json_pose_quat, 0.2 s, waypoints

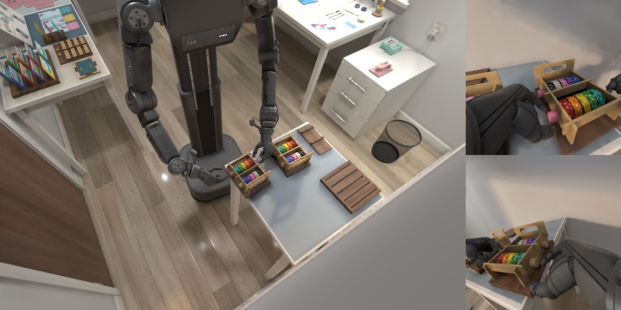R 419 -72 41, -19 85 -49, 98 22 0, 21, tips 12 16 104, 12 62 106, 6 36 62, -8 34 56, -18 33 50. L 411 91 42, 9 -57 -81, -99 -16 0, 16, tips 13 -19 104, 13 -60 106, 5 -36 63, -8 -34 55, -18 -33 50. Base. Camera 903 -245 986, -49 22 -84, 39 92 1
{"right": {"position": [0.419, -0.072, 0.041], "rotation": [0.393, -0.540, -0.675, -0.313], "gripper": 0.021, "thumb": [0.012, 0.016, 0.104], "index": [0.012, 0.062, 0.106], "middle": [0.006, 0.036, 0.062], "ring": [-0.008, 0.034, 0.056], "little": [-0.018, 0.033, 0.050]}, "left": {"position": [0.411, 0.091, 0.042], "rotation": [0.198, 0.725, -0.617, 0.233], "gripper": 0.016, "thumb": [0.013, -0.019, 0.104], "index": [0.013, -0.060, 0.106], "middle": [0.005, -0.036, 0.063], "ring": [-0.008, -0.034, 0.055], "little": [-0.018, -0.033, 0.050]}, "base": [0.000, 0.000, 0.000]}

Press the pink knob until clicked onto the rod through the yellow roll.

{"right": {"position": [0.419, -0.073, 0.041], "thumb": [0.013, 0.015, 0.104], "middle": [0.005, 0.036, 0.062]}, "left": {"position": [0.413, 0.086, 0.043], "gripper": 0.017, "thumb": [0.012, -0.019, 0.105], "index": [0.012, -0.060, 0.106], "little": [-0.018, -0.033, 0.051]}}
